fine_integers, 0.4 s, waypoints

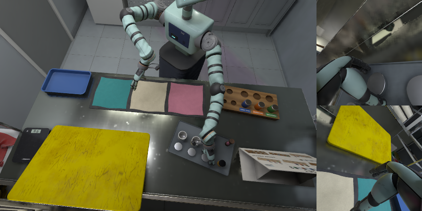R 557 63 194, 0 0 -100, 100 0 0, 81, tips 13 -10 103, 18 89 104, 3 90 105. L 586 655 28, 0 0 -100, -37 -93 0, 69, tips 12 2 105, 18 -80 105, 3 -80 105. Base. Camera 906 530 1055, -33 -29 -90, -68 73 1
55726,6287,19437,22214,22213,-43,8060,1259,-1032,10330,1784,8897,10428,338,8962,10529,58605,65544,2840,-30828,5958,5,6867,1212,158,10456,1787,-7974,10537,349,-7965,10523,0,0,0

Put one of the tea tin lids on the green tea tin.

55741,6274,19430,22215,22214,-20,8060,1258,-1031,10331,1784,8896,10429,337,8961,10529,58594,65599,1535,-30823,5948,9,6815,1217,121,10457,1780,-7995,10527,374,-7909,10515,1,1,-1
